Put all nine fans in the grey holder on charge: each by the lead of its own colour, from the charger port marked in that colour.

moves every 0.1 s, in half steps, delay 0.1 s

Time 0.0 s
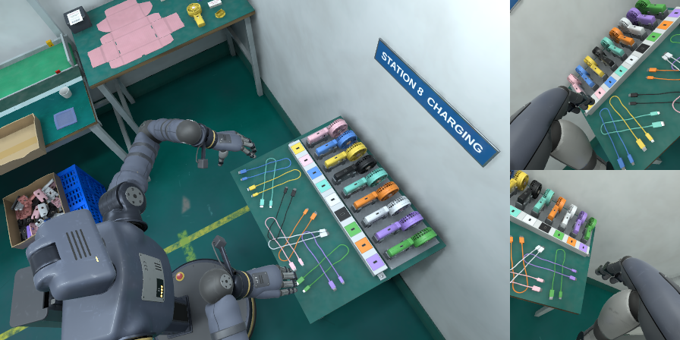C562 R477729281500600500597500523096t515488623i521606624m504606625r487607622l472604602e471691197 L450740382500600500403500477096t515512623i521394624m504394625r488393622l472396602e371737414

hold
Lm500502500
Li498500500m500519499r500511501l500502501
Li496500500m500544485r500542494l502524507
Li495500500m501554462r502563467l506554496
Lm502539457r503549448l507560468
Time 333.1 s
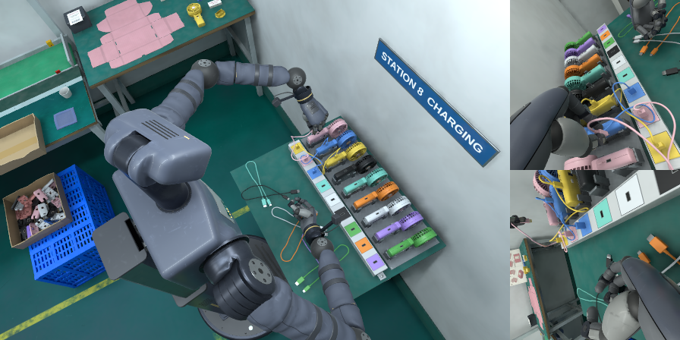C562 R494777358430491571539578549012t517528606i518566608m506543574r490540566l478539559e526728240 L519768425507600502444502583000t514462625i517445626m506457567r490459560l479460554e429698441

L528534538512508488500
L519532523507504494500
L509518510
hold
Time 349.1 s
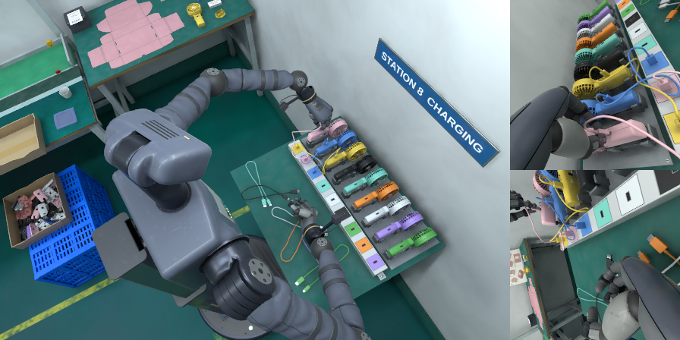C562 R494777358430491571539578549012t517528606i518566608m506543574r490540566l478539559e526728240 L526778434510599505431504573000t515462624i517444625m507456566r490459559l478459553e435705436

L498508499
hold
hold
L498504499t501492498i501508498r500499499
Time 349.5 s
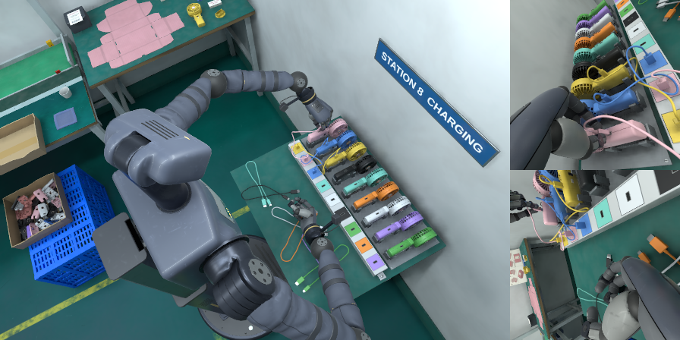C562 R494777358430491571539578549012t517528606i518566608m506543574r490540566l478539559e526728240 L526779434510599505431504573000t515462624i517444625m507456566r490459559l478459553e435705436

L496508498t500494498i500506498
L494512498t501493498i501507498
L494514500t501492497i501508497l501500499
L494512500t502491497i502509497m500499498r500499499
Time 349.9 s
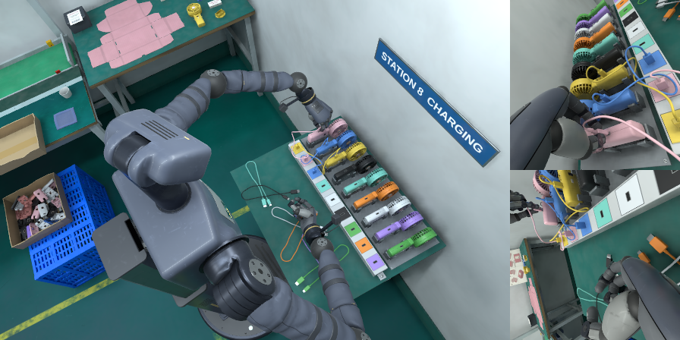C562 R494777358430491571539578549012t517528606i518566608m506543574r490540566l478539559e526728240 L526780434510599505431504573000t514462624i516445625m507456566r490458558l478459553e434706436

L494512498t502490497i502511497r500499498l500499498
L494514498t502488496i502512496
L496514498t503487496i502513495m500500499
R500500500 Lt502491497i501509496m500500499
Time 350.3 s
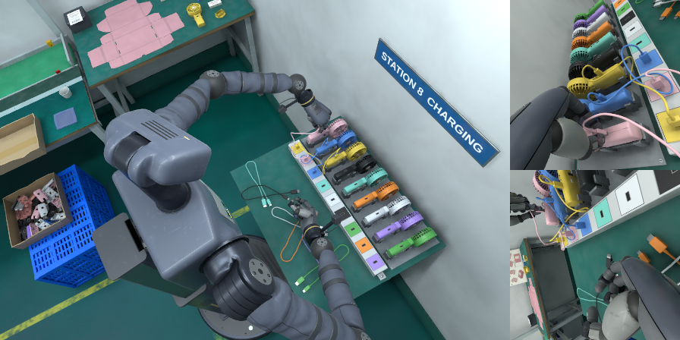C562 R494777358430491571539578549012t517528606i518566608m506543574r490540566l478539559e526728240 L525782433510599505432504573000t514462624i517445626m507455564r490457557l478458551e434707436

Lt502494498i501506498
Lm500500501r500500501l501500501
Li501506498m500501502l501501501
Lr500501502l501501501
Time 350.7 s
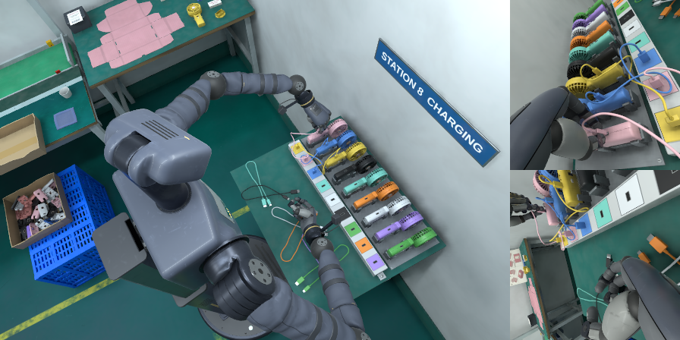C562 R494777358430491571539578549012t517528606i518566608m506543574r490540566l478539559e526728240 L525782433510599505432504573000t514462624i517445626m507455563r490457557l478458551e434707436

hold
L500500500499500502500t502491497i501509497
L499500502495500507500t502490497m500499499r500499499l500499499
L501502503492500508500r500499498
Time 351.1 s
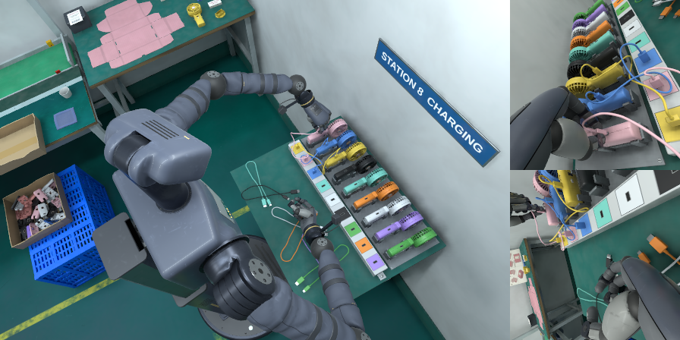C562 R494777358430491571539578549012t517528606i518566608m506543574r490540566l478539559e526728240 L525782433510599504431503573000t514462624i517445625m507456565r490458558l479459552e434707436

L502504501m500499498
L500506500
L497504501500498500500
L497506501t502490497i502511496
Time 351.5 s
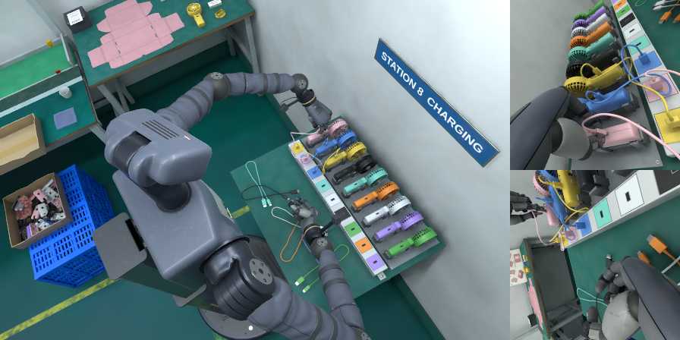C562 R494777358430491571539578549012t517528606i518566608m506543574r490540566l478539559e526728240 L525783433506600501431504573000t514462624i516445626m507455563r490457557l478458551e437708434

L497506501500498500500t502488496i502513495
Lt503486495i502515494
Lt503484494i502516493
Lt503482494i503518493r500499499
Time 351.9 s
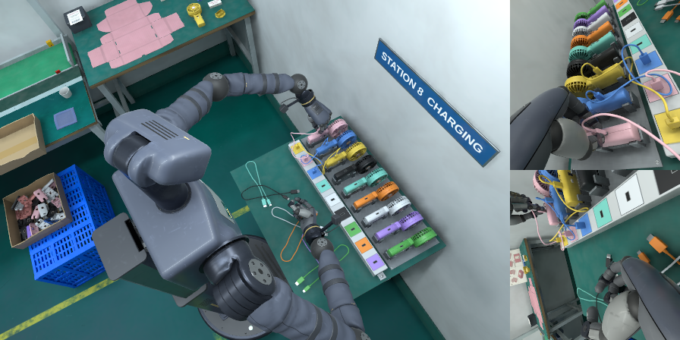C562 R494777358430491571539578549012t517528606i518566608m506543574r490540566l478539559e526728240 L525783433507600501430504572000t513461624i516445625m507455563r490457557l478458551e436708435

Lt504480493i504520492
hold
Li504520491
Lt504480492i504521491
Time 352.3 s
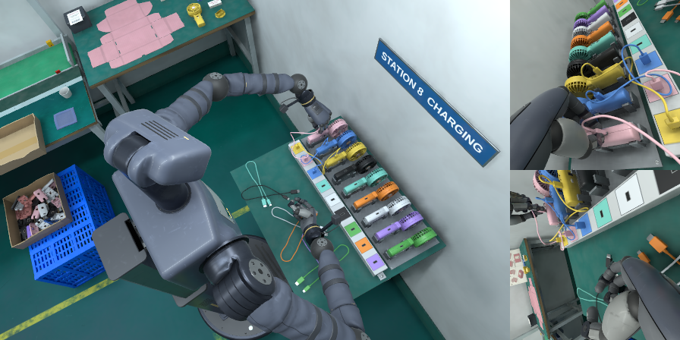C562 R494777358430491571539578549012t517528606i518566608m506543574r490540566l478539559e526728240 L525783433507600501430504572000t513461624i516445626m507455563r490457556l478458551e436708435

Lt505476489i505525488
L496504500t505474488i505526487
Li505527487
L494504498t505474488
L494504498
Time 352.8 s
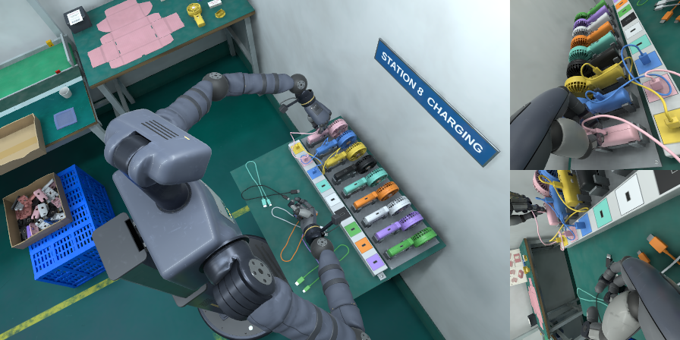C562 R494777358430491571539578549012t517528606i518566608m506543574r490540566l478539559e526728240 L524783433507600501430504572000t513460624i517445626m507455563r490457556l478458551e436708435

L494506500
L496508500e502496501
L495512502
hold
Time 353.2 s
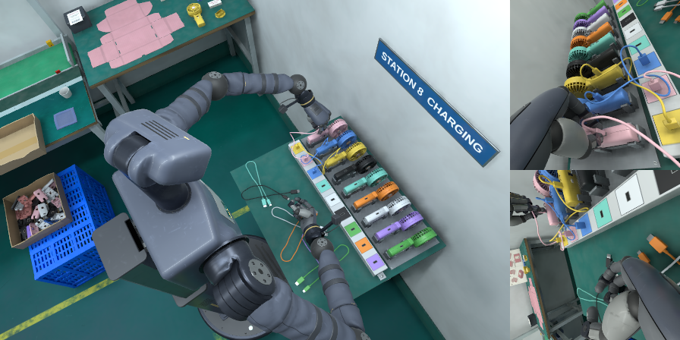C562 R494777358430491571539578549012t517528606i518566608m506543574r490540566l478539559e526728240 L524783433507600501430504572000t512460623i517445626m507455563r490457556l478458551e435707435

L495512502
hold
hold
L495510502501492503500t507472487i505530484
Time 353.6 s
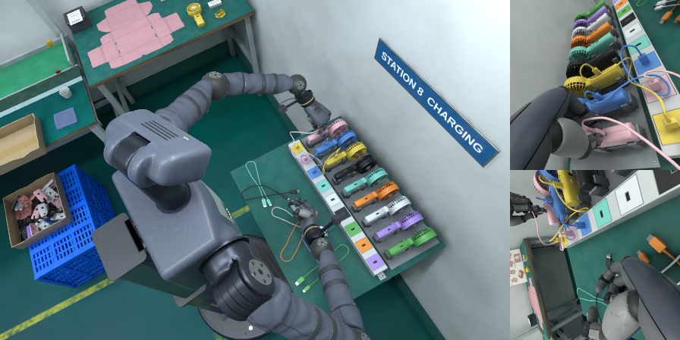C562 R494777358430491571539578549012t517528606i518566608m506543574r490540566l478539559e526728240 L524783433507600501430504572000t511459623i517445626m507455563r490457556l478458551e436707435

L493510501501484503500t508471486i506532483
L493510501500484500500t508470485i506532482
L493510501500486500500
L492514503501490503500
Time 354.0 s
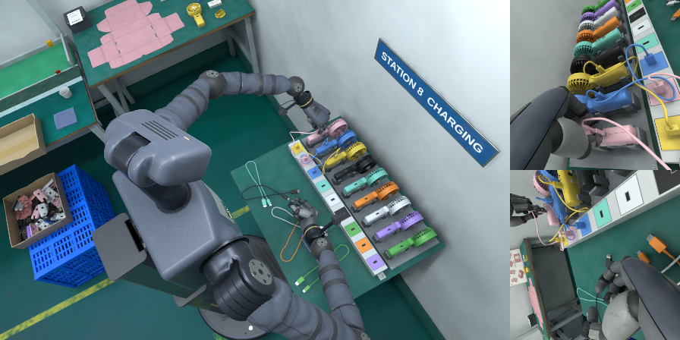C562 R494777358430491571539578549012t517528606i518566608m506543574r490540566l478539559e526728240 L524783433507600501424505564000t510459623i517445626m507455563r490457556l478458551e433707436

L491518505501494503500
L491520505501496503500
L491524507501496503500
L491528507
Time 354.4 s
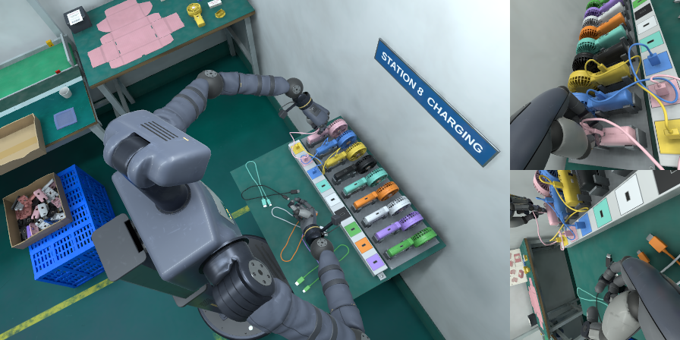C562 R494777357430491571539578549012t517528606i518566608m506543574r490540566l478539559e526728240 L523784433507600502421504561000t509458623i517446626m507455563r490457556l478458551e432706437

L491530507
hold
hold
hold
L495520507t511475488i505528485m500501501r499501500
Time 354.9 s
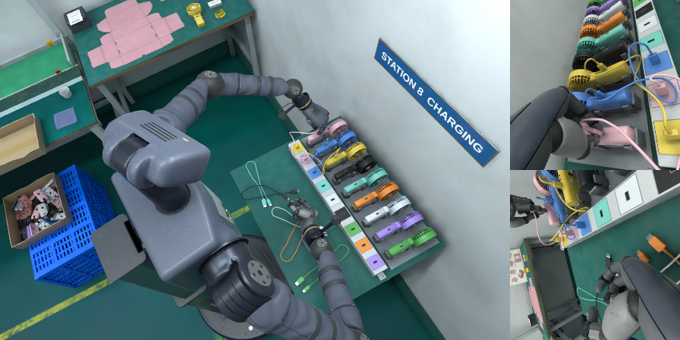C562 R494777357430491571539577549012t517528606i518566608m506543574r490540566l478539559e526728240 L523784433507600502420505560000t507458622i517446625m507455563r490457556l478458551e431707437

L496512505t509489495i502514493m500501505r499500503l500500502
L498508504t508505501i499498499m500501508r500504506l501502504
L501502503t508510502i499492500m500501509r500502505l501502507
L500500500t508511502i499492500m499500507
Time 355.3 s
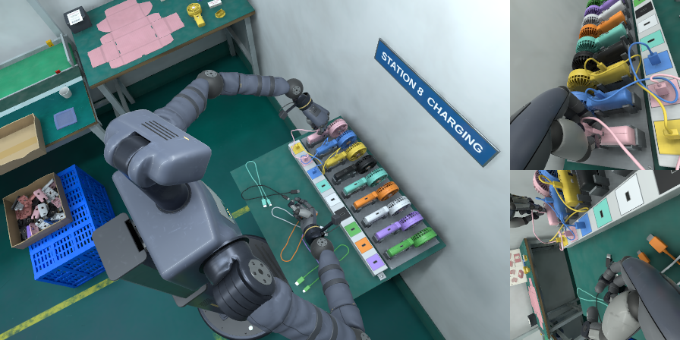C562 R494777358430491571539578549012t517528606i518566608m506543574r490540566l478539559e526728240 L523784433506600502420504560000t511462623i516443625m507456569r490459561l479460555e431707437

L500498500t504508501i499493500m499500505r500500502l500501504
L500494500500506500500t500503500m499500504r500500502
L502490501498512499500t499500500m500500503r500500502
L504488500500518500500t499499500r500500502
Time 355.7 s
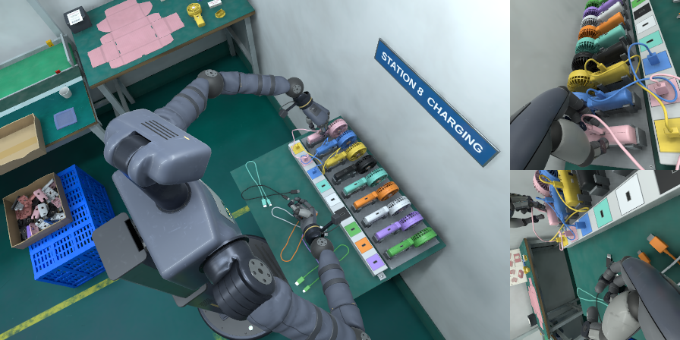C562 R494777358430491571539578549012t517528606i518566608m506543574r490540566l478539559e526728240 L523783433506600502422504562009t516470624i515435625m506456576r490460564l478461560e432706437

L506488500500520500500r500500502
L506486500500518500500i500501500m500500499
L504488502500514500500i500502500m500500498
L502492501500508500500
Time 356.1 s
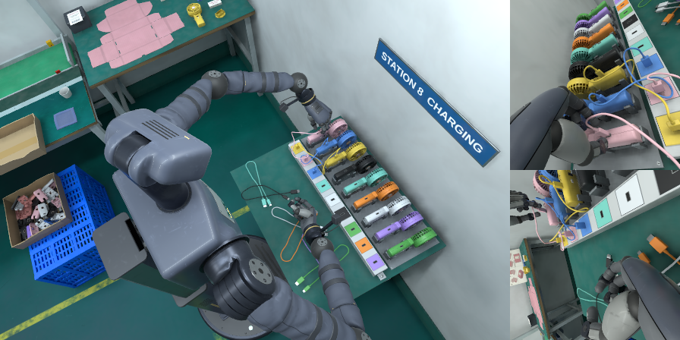C562 R494777358430491571539578549012t517528606i518566608m506543574r490540566l478539559e526728240 L525781433507600501431504572009t515469624i515435625m506456576r490460566l478461560e435706436

L500496500
Lm500500499
hold
hold
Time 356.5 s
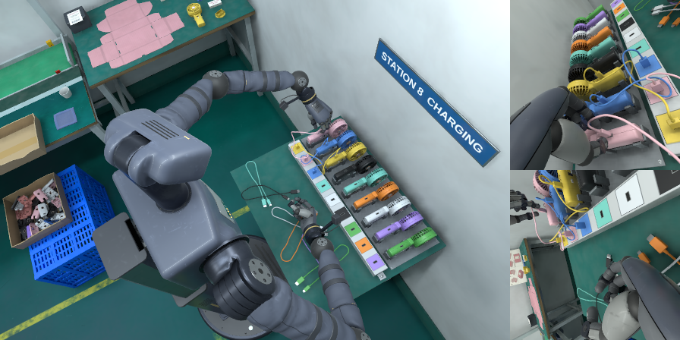C562 R494777358430491571539578549012t517528606i518566608m506543574r490540566l478539559e526728240 L525780433507600501433504574008t515469624i515437625m506456574r490460566l478461560e436706435

L503502499t499497500i500503500
L507502499t499496500
L505502498t500496500i500504500
Lt500496500i500504500
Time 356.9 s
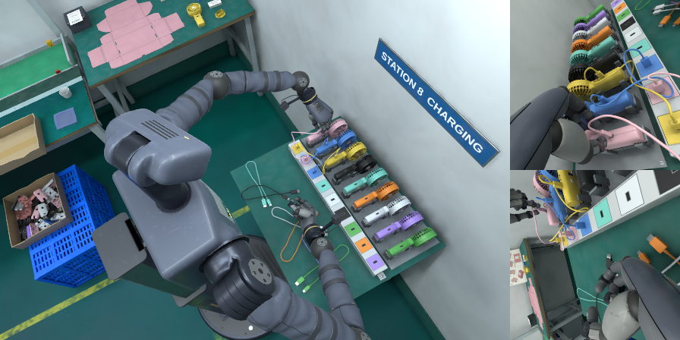C562 R494777358430491571539578549012t517528606i518566608m506543574r490540566l478539559e526728240 L526780433507600501433504574004t515466624i515439625m506456574r490460566l478461560e437706435

Lt500496500i500504500
Lt500496500i500504500
Lt500501500i500505500
Li501505500
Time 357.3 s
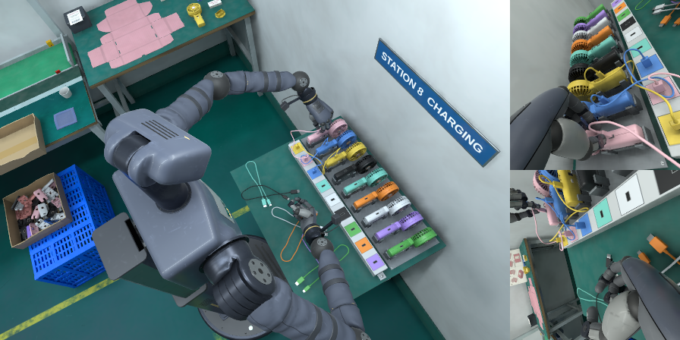C562 R494777358430491571539578549012t517528606i518566608m506543574r490540566l478539559e526728240 L526780433507600501433504574000t515464625i516443626m506456574r490460566l478461560e437706435

Li501506500
Li501506499
Li501506499
Lt501494499
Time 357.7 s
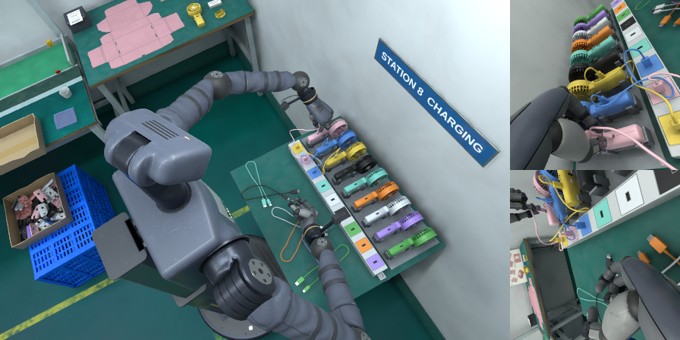C562 R494777358430491571539578549012t517528606i518566608m506543574r490540566l478539559e526728240 L526780433507600501433504574000t514467625i517448626m506456574r490460566l478461560e437706435

Lt501489497i501508497m500500498r500500498l500499498
Lt502484495i502511495m500500497r500500497l501500497
Lt502483495i502513495m500500497r500500497l501499497
Lt503481494i503516493m500500497r500500497l501499497
